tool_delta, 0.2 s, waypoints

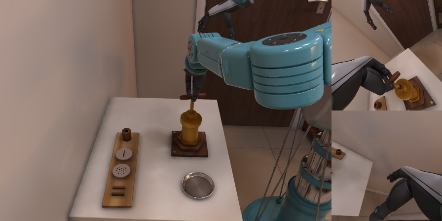R 183 367 973, 0 100 0, -90 0 44, 96, tips 15 -13 123, 21 106 124, 4 106 125. L 87 454 721, -1 100 0, 17 0 -99, 10, tips 15 -33 124, 24 -58 126, 7 -58 125. Base. Camera 657, 1 58 81, 100 -1 0

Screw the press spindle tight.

R500500500t500501500 L498500502501500576490t503474489i497515494m499512494 B500500500
